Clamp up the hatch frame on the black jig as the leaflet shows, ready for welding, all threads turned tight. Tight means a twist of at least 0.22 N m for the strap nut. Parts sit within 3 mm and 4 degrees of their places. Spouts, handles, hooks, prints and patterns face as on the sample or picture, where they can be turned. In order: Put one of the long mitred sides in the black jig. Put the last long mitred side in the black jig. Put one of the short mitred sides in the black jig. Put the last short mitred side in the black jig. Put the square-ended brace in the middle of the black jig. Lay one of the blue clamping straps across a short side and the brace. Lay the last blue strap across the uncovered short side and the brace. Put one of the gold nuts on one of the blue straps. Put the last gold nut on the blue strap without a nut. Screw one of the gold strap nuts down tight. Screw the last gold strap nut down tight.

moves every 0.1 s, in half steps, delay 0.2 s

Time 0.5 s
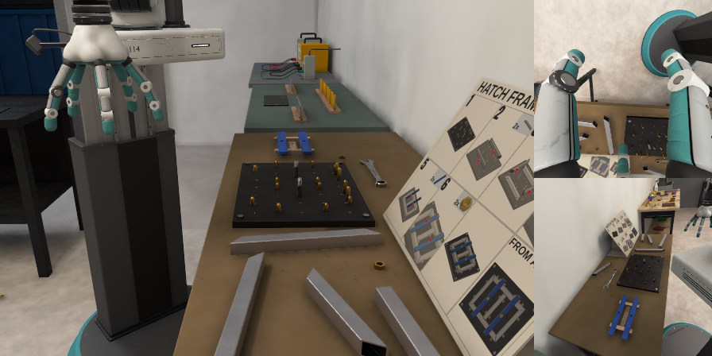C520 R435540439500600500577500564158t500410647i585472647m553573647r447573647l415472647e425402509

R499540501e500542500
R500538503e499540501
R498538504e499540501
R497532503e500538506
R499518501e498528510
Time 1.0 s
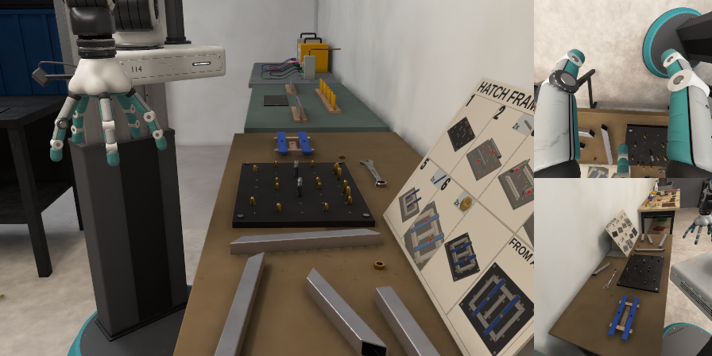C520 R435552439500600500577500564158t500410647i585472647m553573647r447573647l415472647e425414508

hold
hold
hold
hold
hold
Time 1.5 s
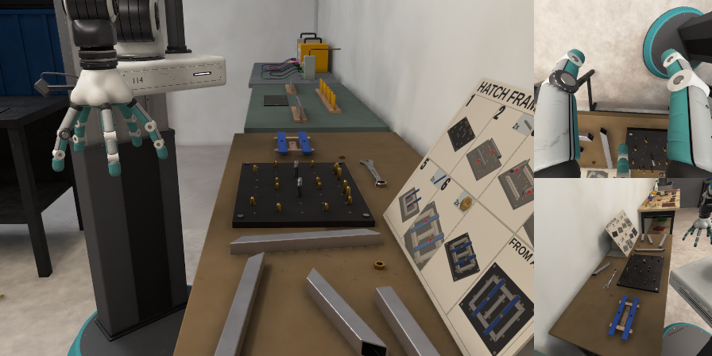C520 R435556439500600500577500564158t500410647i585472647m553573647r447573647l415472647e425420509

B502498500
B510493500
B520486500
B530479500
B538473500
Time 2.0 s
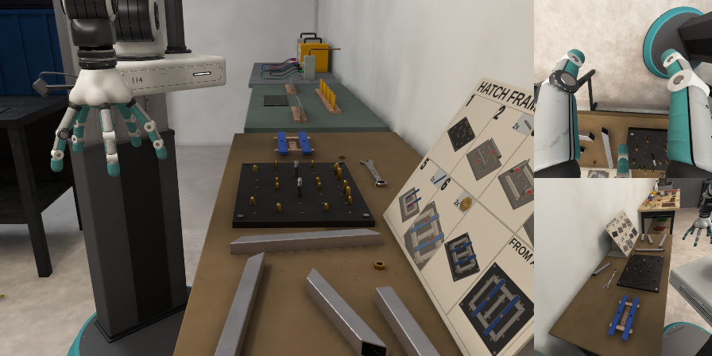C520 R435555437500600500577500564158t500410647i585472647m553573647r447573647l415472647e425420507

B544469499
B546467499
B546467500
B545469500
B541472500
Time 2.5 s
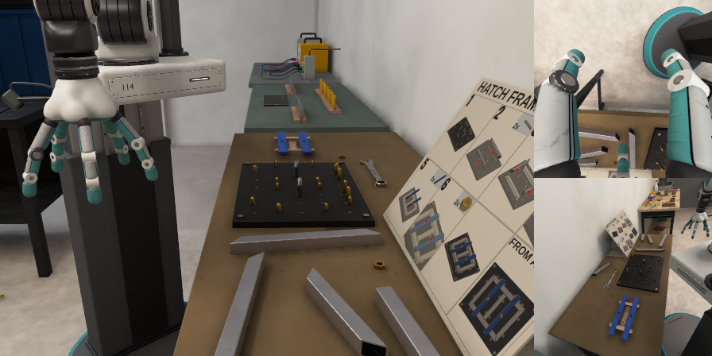C520 R437556408500600500577500564158t500410647i585472647m553573647r447573647l415472647e427420482

B534476500
B525482500
B516489499
hold
hold
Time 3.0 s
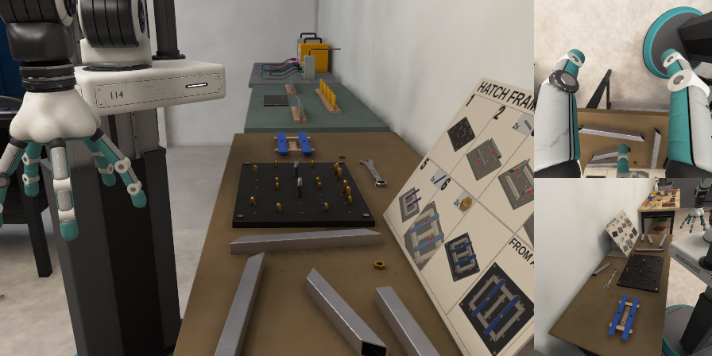C520 R439556385500600500577500564158t500410647i585472647m553573647r447573647l415472647e429420457

hold
hold
hold
hold
hold
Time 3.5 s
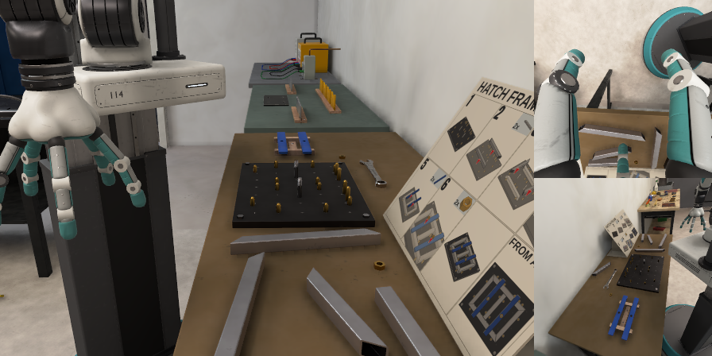C520 R439556385500600500577500564158t500410647i585472647m553573647r447573647l415472647e429420455

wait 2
Ri502499499l498499499
Ri510497495l490497495
Ri519494489l481494489
Ri518494489l482494489
Ri516495489l484495489
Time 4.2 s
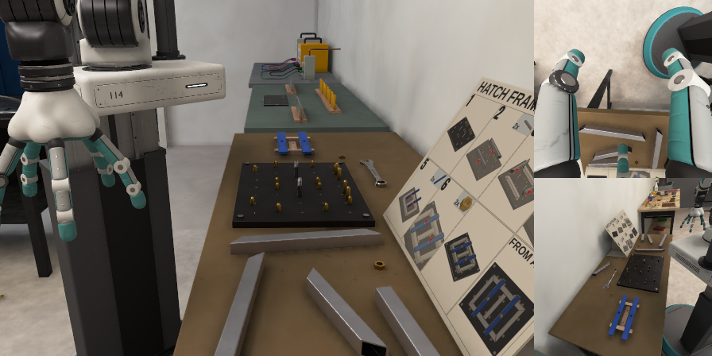C520 R439556385500600500577500564158t500410647i588471645m553573647r447573647l412471645e429420455

Ri512496491l488496491
hold
hold
R501498501
R508498500500504500500t500504500m498497500r502497500
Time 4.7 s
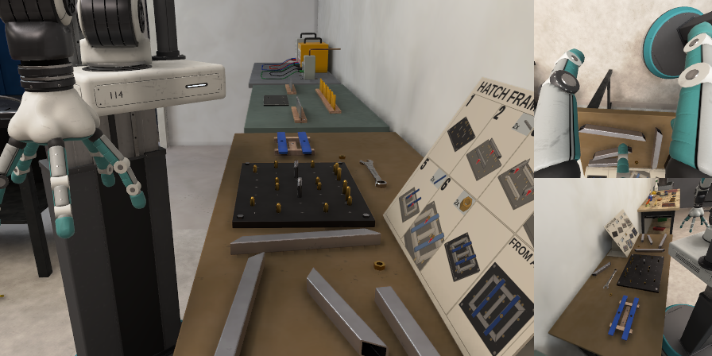C520 R439556385500600500577500564158t500410647i612463630m553573647r447573647l388463630e429420455

R521498499500510500500t500507500m496494500r504494500
R542500499500518500500t500510500m494492500r506492500
R562500496500524500500t500510500m494492500r506492500
R575500493500530500500t500509500m494492500r506492500
R581498493499532499500t500507500m494492500r506492500
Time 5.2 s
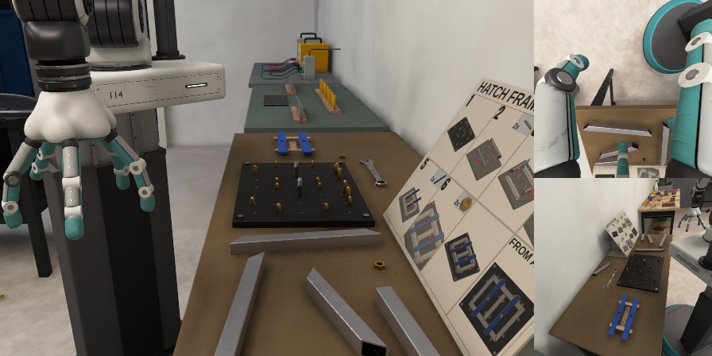C520 R446556384500600500583500556145t500419647i613463629m547565647r453565647l387463629e431420454

R582498494499532499500t500505500m494491500r506491500
R582498494500532500500t500505500m494491500r506491500
R582500491500534500500t500506500m494491500r506491500
R581502493500534497500t500507500m493491500r507491500
R581508493500532497500t500508500m493491500r507491500
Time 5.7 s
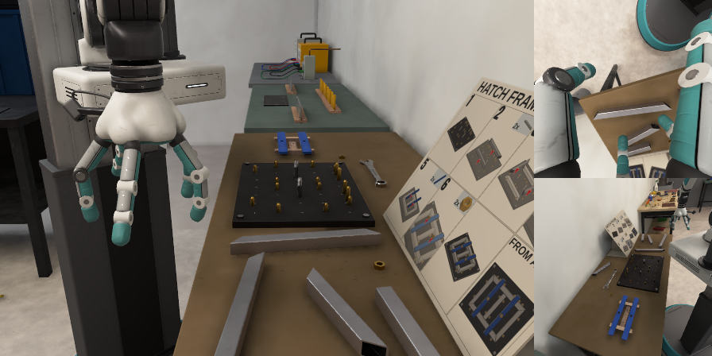C520 R469556382499600500596501528117t500430647i613463629m538552647r462552647l387463629e440423452

R578518493500532500500t500508500m493491500r507491500
R571534494500534500500t500508500m493491500r507491500
R561548495499532499500t500508500m493491500r507491500
R545560496499524499500t500508500m493490500r507490500
R528564498500516497500t500509500m493490500r507490500
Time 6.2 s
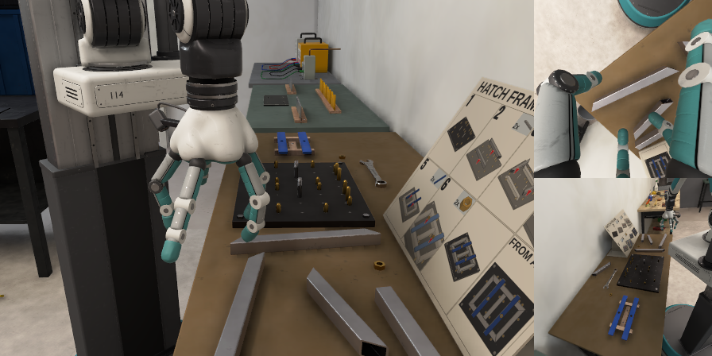C520 R490562380499600500600501497087t500442647i613463629m528539647r472539647l387463629e452430446

R511552500500508497500t500510500m493490500r507490500
R501532501t500511500m496495500r504495500
R499514501t500511499m496495499r504495499
R497504500t500511499
Rt500511500
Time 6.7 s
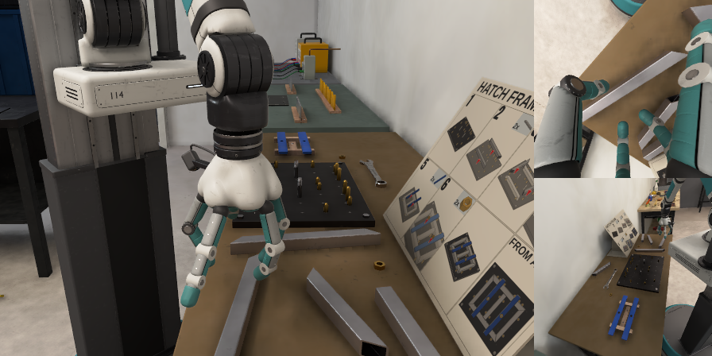C520 R496575379500600500599500486057t500457647i613463629m519527647r481527647l387463629e458439440

Rt500507498i499500501m496494498r504494498l501500501
Rt500499500i500500499m500499500r500499500l500500499
Rt500500501
R497496503t500504499i500501500m498498499r502498499l500501500
R496496501t500517493i499500501m492489494r508489494l501500501
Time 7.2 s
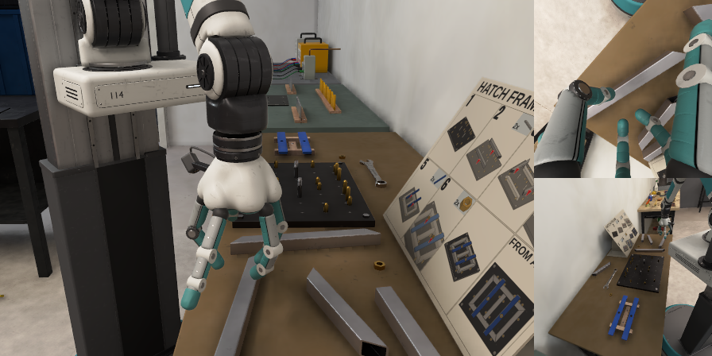C520 R496576379500600500599500486043t500467646i612464630m516522646r484522646l388464630e459440439

Rt500501501i503499497m501501501r499501501l497499497
Rt500502500i503499497m500499500r501499500l497499497
Rt500493503i504499496m505507503r495507503l496499496
Rt500496502
R499506501t500497502
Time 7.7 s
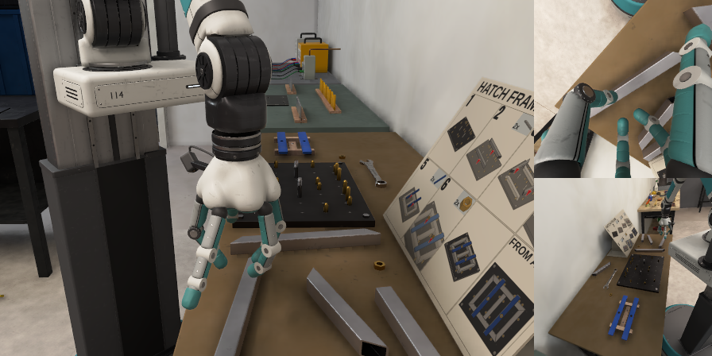C520 R496576379500600500599500486034t500474645i610464632m515520645r486520645l390464632e458439439

R500518503
R500538503
R500558503
R498562504
R499546501
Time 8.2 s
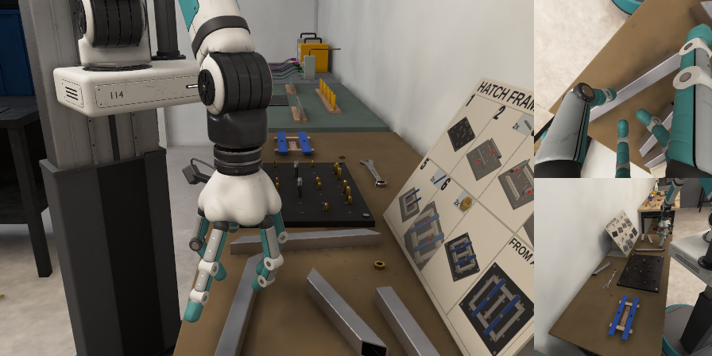C520 R496582379500600500599500486043t500471647i610464632m517524646r483524646l390464632e460442438

R497526500
hold
hold
R499498501
hold
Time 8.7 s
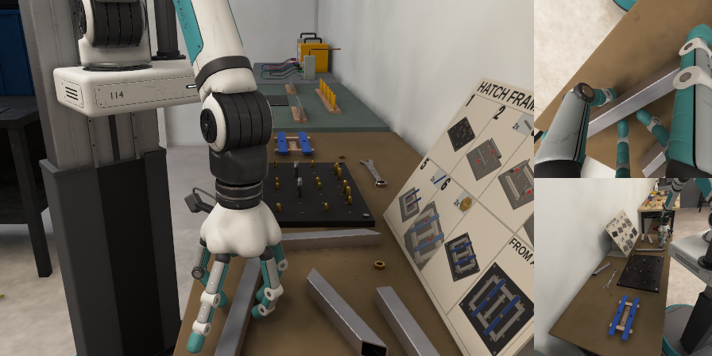C520 R496591379500600500599500486043t500471647i610464632m517524646r483524646l390464632e462449434

hold
R499500501t500503500i503499497m500499501r500499501l497499497
R499502501t500506500m497497501r502497501
R499502501t500509500m495494500r505494500
R497502500t500510500m494492500r506492500
Rt500506500m493491500r507490500
Rt500502500m497495500r503495500
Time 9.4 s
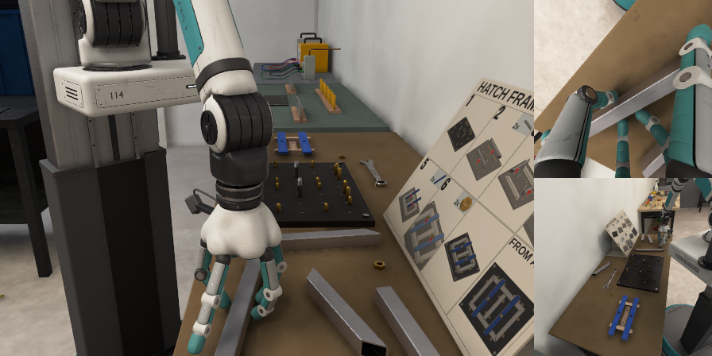C520 R496592380500600500599500486035t500476647i610464632m515521647r484521647l390464632e462449433

Rt500508495m497494496r503495496
Rt500521487i500499500m492487489r509487489l500499500
R499498501t500530479i497501503m487480483r513480483l503501503
R499494501t500531478i494502505m486477483r513477483l506502505
R499484501t500531477i493503505m489477484l507503505
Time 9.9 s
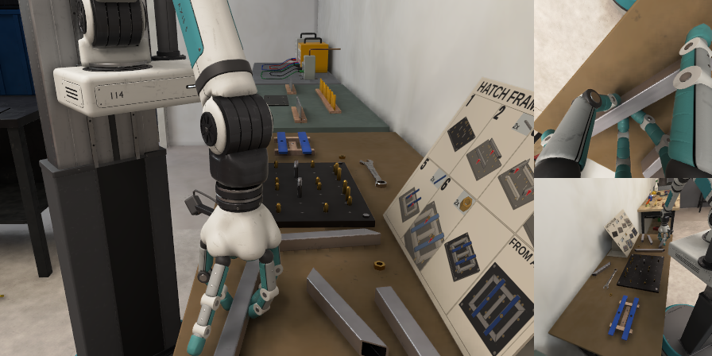C520 R496592380500600500599500486022t500481647i610464632m510517647r490517646l390464632e462449433

R499472501i494502505m491477485r510477485l506502505
R499448501i494502504r509477485l506502504
R500426506i494502504m492476485l506502504
R508420523
R518432546500498500500t500532476i496501502m493476485r508476485l504501502
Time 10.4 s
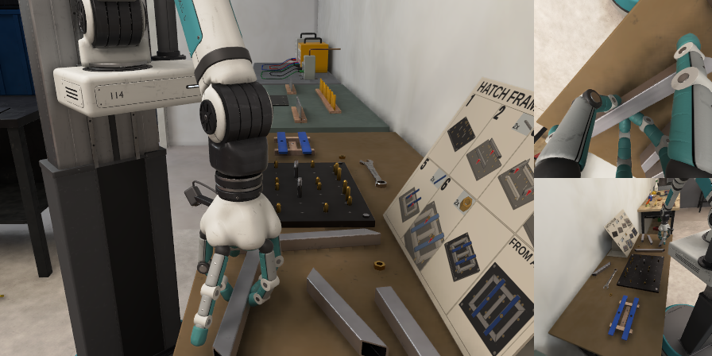C520 R496587380500600500599500486019t500482646i601467639m507516645r492516645l399467639e461446435

R529452572i496501502r507476485l504501502
R535468590500496500500
R539482600i496501502m494475485r507475485l504501502
R541490602500496500500
R539496600
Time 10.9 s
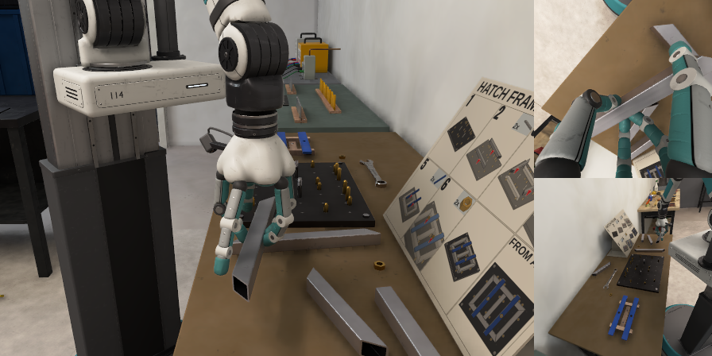C520 R502572394500600500599500488019t500482646i594469643m508516645r492516645l406469643e460433449

R539496600503496500500i497501501m495475485r505475485l503501501
R539496600503496500500
R541496599501496499500
R539496600500496500500m496475486r504475485
R539496600500496500500
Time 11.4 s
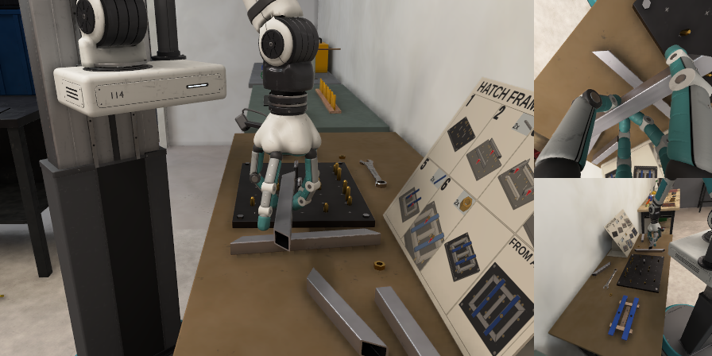C520 R514571422500600500600500492019t500482646i590471645m508516645r492516645l410471645e465428462

R539496600501496499500
R538496599m497475486r503475486
R538496599501496499500
R539496600m498474486r502475486
R539496600501496499500
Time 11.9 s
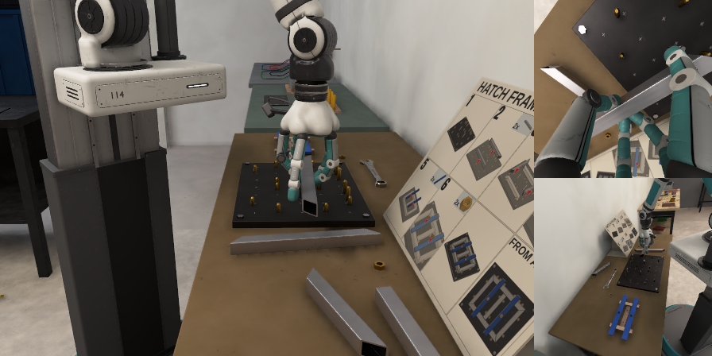C520 R525571450500600499600500495019t500482646i589471645m508515645r492515645l411471645e470426475

R539498600
R539502600501496499500t500532475m499474486r501474486
R539506597
R534516583500496500500
R525526567m500475486r500474486
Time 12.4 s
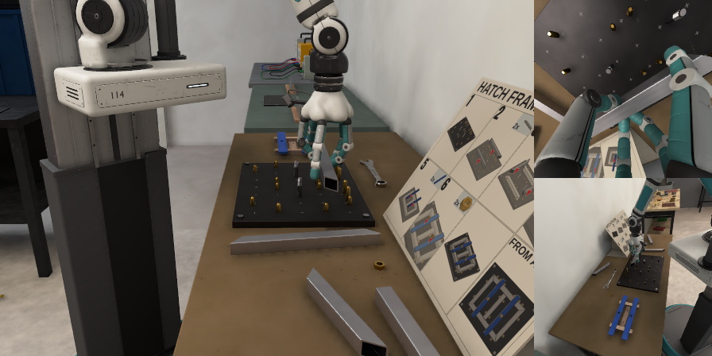C520 R537572478500600499600500498019t500482646i589471645m508515645r491515645l411471645e476427488

R516526540
R505520517t500533475m501474487r499474487
R498508504
hold
R497496500501500499500m502474487r499474487
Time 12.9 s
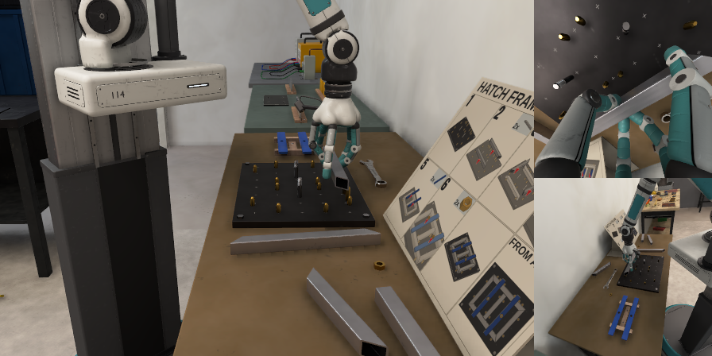C520 R543578493500600499600500500019t500482646i589471645m509515645r491515645l411471645e484433495

hold
hold
R500506500m503474488r497474487
R501516501
R500528500
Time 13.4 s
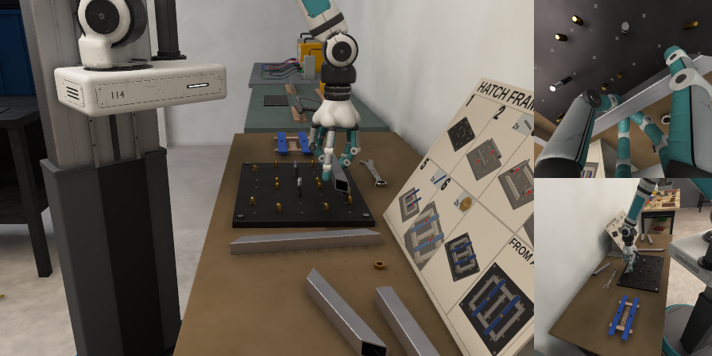C520 R543579493500600500600500500019t500482646i589471645m509515645r491515645l411471645e484433494

R499534501t500533474m504474487r497474487
R497528500
R499516501
R500506500m505474487r495474487
R503500500
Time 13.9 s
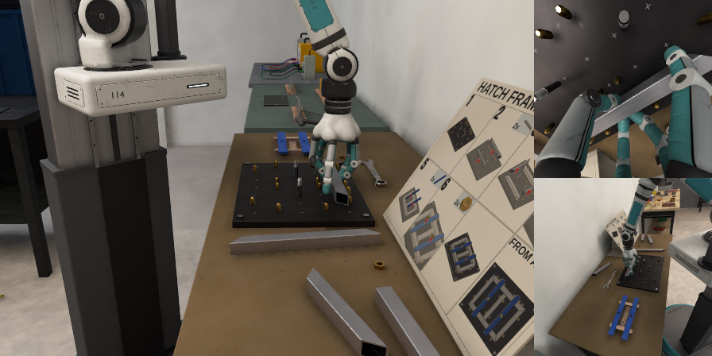C520 R544587493500600500600500500019t500481646i589471645m509515645r491515645l411471645e489438494

hold
Rt500534474m506474488
hold
Rm507475488r494475488
R500498500t500527481m503481491r498481491
Rt500510495m500494498r500494498
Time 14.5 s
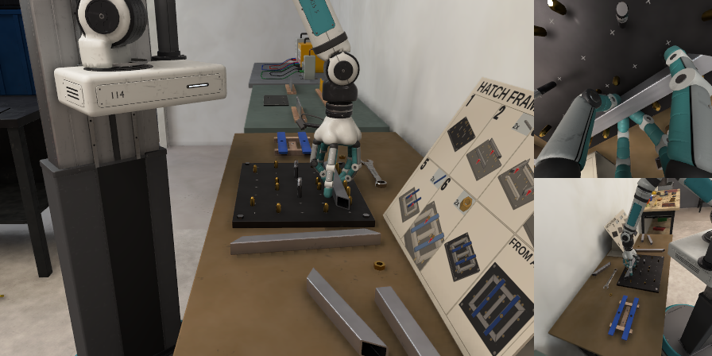C520 R545588493500600500600500500020t500481646i589471645m509514645r490514645l411471645e490439494

R499494501t500499500m500501500r500501500
hold
R497494500m501500500r499500500
R497492500t500501499m501500500r499500500
R497486500t500499499m502502500r497502500
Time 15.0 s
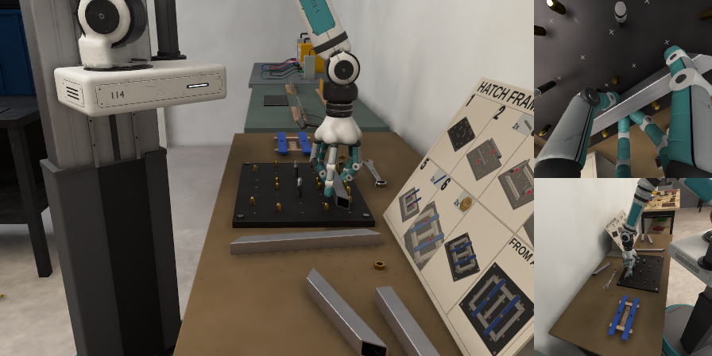C520 R545588493500600500600500500024t500478647i589471645m509516646r490516646l411471645e490439494

R497478500t500494499i508498496m506506500r494506500l492498496
R496466498t500491499i515495491m507507500r493508500l485495491
R496454496500498500500t500493500i516495490r495506501l484495490
R493446490500494500500t500498500i515495490m503503501l485495490
R489454480500482500500
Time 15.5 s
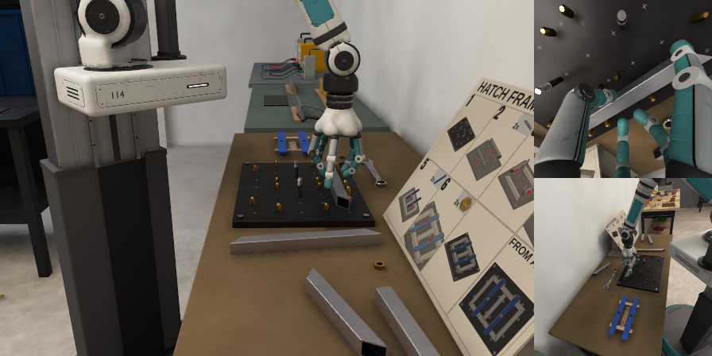C520 R545582493500600500600500500039t500471646i599468640m515521646r484522646l401468640e487436494

R486468467500472500500i506498495m501501501l494498495
R483480458500466500500i503499497l497499497
R482486454500464500500i502499498l498499498
R480490453499464501500
R479492451499464501500i501500499l499500499
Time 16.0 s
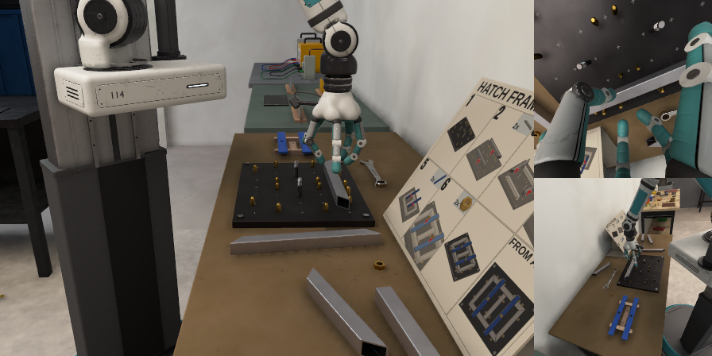C520 R542573485500600500597500523043t500470646i611464630m517524647r483524646l389464630e480430491

R479494451500464500500
R482494451500464500500
R482496451500464500500
R479498451500464500500
R479498451499464499500
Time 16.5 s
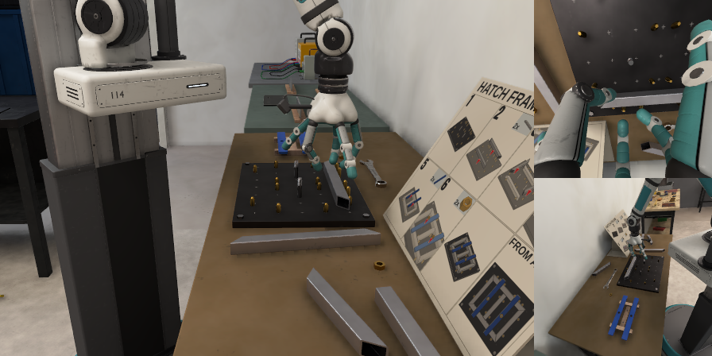C520 R537572471500600500584500555043t500470646i612464629m517524647r483524646l388464629e477428485

R480498453499464499500
R480498453499464501500
R480498453499464501500
R480498453500464500500
R479498451500464500500
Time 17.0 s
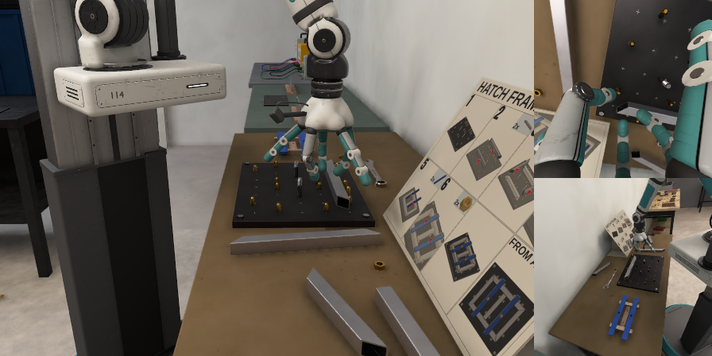C520 R532572458500600500560500580043t500470646i612464629m517524647r483524646l388464629e474428479

R479498451499462499500
R480498453499462499500
R480500453500464500500
R480502450500464500500
R480502450500464500500
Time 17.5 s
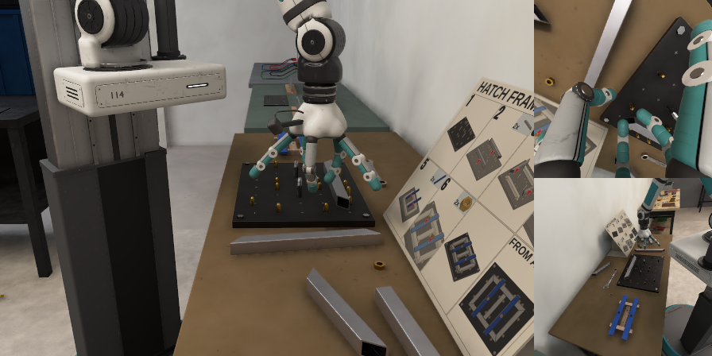C520 R528572445500600500529500596043t500470646i612464629m517524647r483524646l388464629e472428473

R480502453499464501500
R480504455497466500500
R483508461499470499500
R487512471500478500500
R491512481500488500500
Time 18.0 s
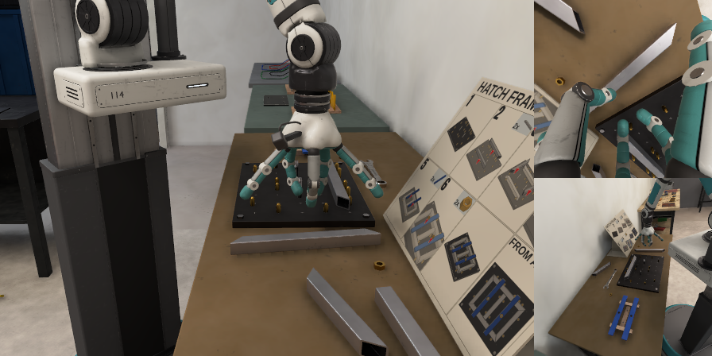C520 R523573432500600500496500600043t500470646i612464629m517524647r483524646l388464629e471429466

R495506491
R497502497
hold
R497498500
R497500500
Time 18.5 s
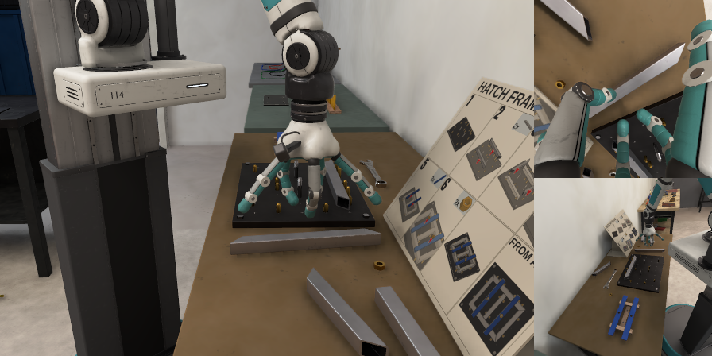C520 R522576428500600500488500599043t500470646i612464629m517524647r483524646l388464629e471431463

R496512501
R497528503
R497548503
R499562501
R497556500
R497536500
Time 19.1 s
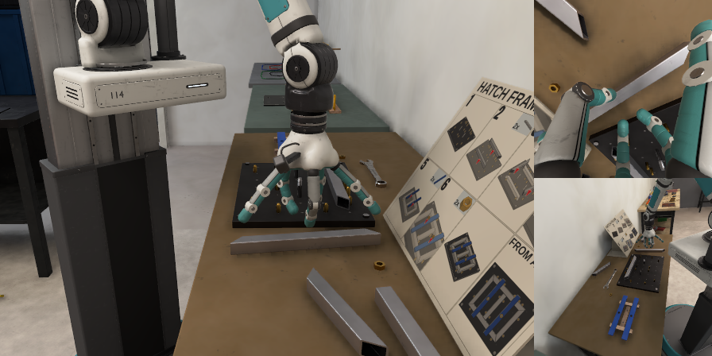C520 R522582428500600500488500599043t500470646i612464629m517524647r483524646l388464629e475435461

R496514501
R496502501
R497498500
hold
Rt500501500m499498500r501499500
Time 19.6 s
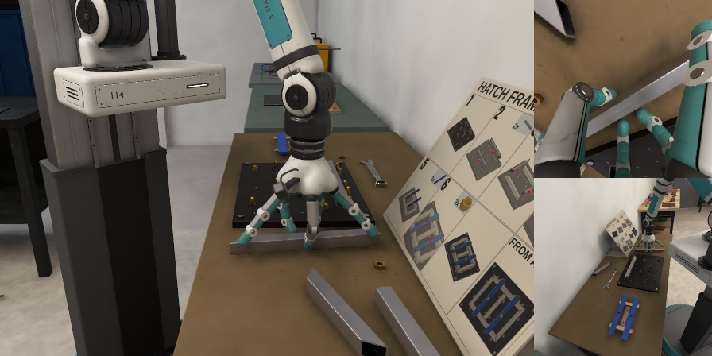C520 R522591428500600500488500599043t500470646i612464629m517524647r483524646l388464629e479440458

R497500500t500505500m497496500r503496500
R499502501t500508500m495493500r505493500
R499502501t500510500m494491500r506491500
R497502500t500511500m493491500r506491500
Rt500507496i499500502m495494496r504494496l501500502
Rt500518488i496501504m491486489r509487490l504501504
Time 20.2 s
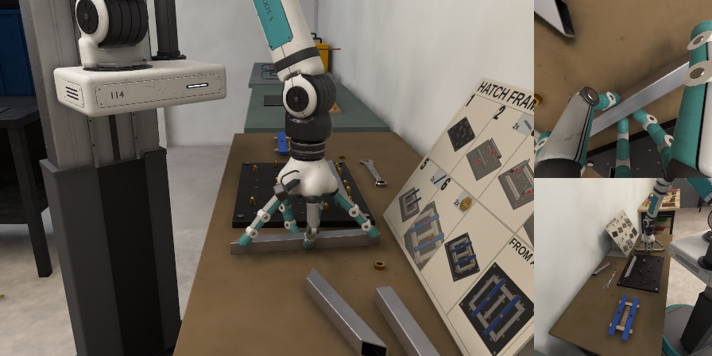C520 R522592428500600500488500599026t500479647i612464629m513517647r488517647l388464629e479441458

Rt500528479i494502505m486478482r514479482l506502505
Rt500529478i493502506m488479483r513479483l507502506
Rt500530478i493502505m489478484r511478485l507502505
R497494500i496501503r509478486l504501503
R497486500t500529479i498501502m491477485l502501502
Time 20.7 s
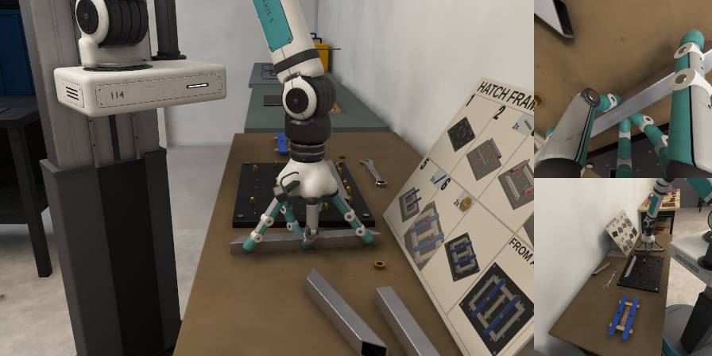C520 R522592428500600500488500599019t500481645i604466637m507515644r493515644l396466637e479441457

R499472501
R499450501m492477485r508477485
R497430503
R494430511500510500500i499500500m492476485r507477486l501500500
R491442522500520500500
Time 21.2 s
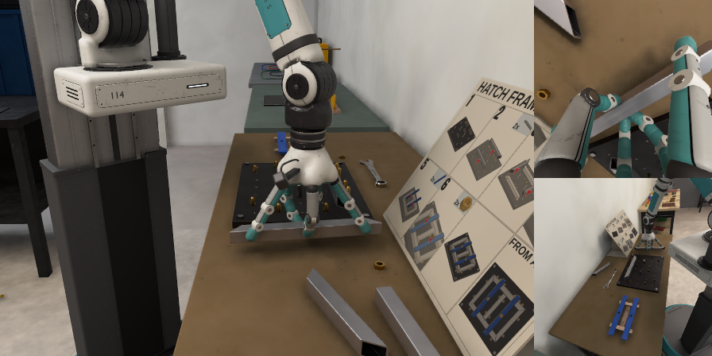C520 R522585428500600500488500599019t500481645i600468640m508515645r493515644l400468640e477438459

R489458532500528500500i498501501m493476484r506476485l502501501
R485468539500534500500t500530478i495502503l505502503
R483478543500536500500
R483484546500536500500i495501503m494476485r505476486l505501503
R484488548500536500500
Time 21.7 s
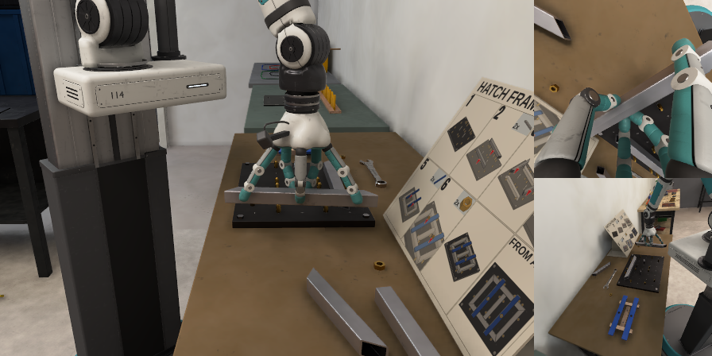C520 R519573436500600500512500599019t500481645i597469642m508515645r492515644l403469642e469428467

R483490549500536500500i498501501m495475485l502501501
R483492549500536500500
R483494549501536499500
R483494549501536499500i499500500m496475485r504476486l501500500
R481496550501536501500
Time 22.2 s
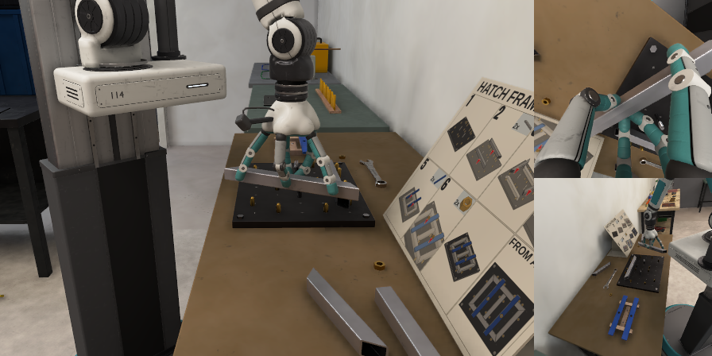C520 R515571450500600499545501589019t500481645i592470644m508515645r492515644l408470644e466423474

R481496550501534501500i498500501m497475486r503476486l502500501
R481496548500534500500
R484496548500536500500
R483496549501536499500i499501500m498475486r502476487l501501500
R483496549501536499500
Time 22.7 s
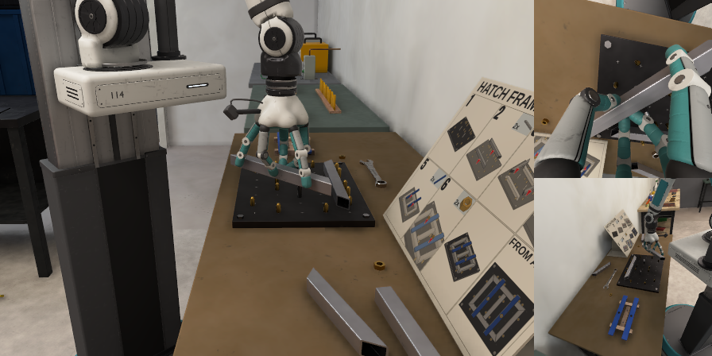C520 R511571463500600499572501570019t500481645i591470645m508514645r492514644l409470645e463420481

R483496549500536500500
R481498550500536500500m498475486r500476487
R480500549500536500500
R481502548500536500500
R483504549503536500500i499500500m500475486r500476487l501500500
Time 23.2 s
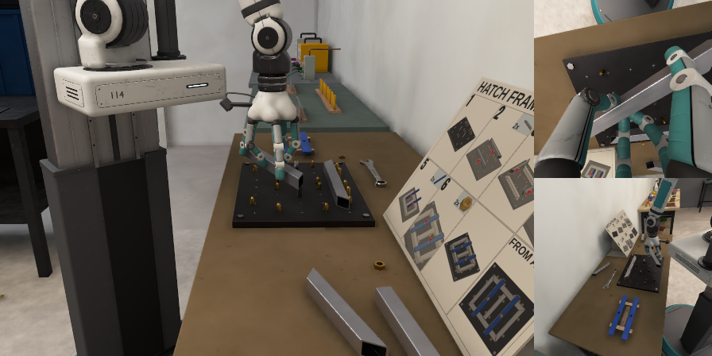C520 R507571477500600499591500541019t500481645i590471645m508514645r492514644l410471645e461418487

R484506548501536499500
R484510545500534500500t500531477m500475487r499475488
R486514538500530500500
R491512522501520499500
R494504508m501475487r498475487
